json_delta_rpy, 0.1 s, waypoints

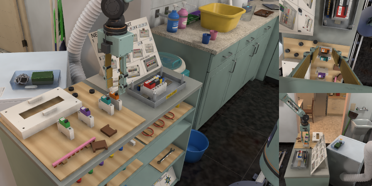R 727 407 949, 0 -1 -100, -100 0 0, 62. Base. Camera 84 1038 1511, 52 -65 -55, -75 -65 6

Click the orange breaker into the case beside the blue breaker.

{"arm": {"position": {"x": -0.2, "y": -1.4, "z": 0.7}, "rotation": {"roll": 0.5, "pitch": 0.2, "yaw": 0.1}}, "base": {"forward": 0.0, "left": -0.6, "turn_left": 0.0}}
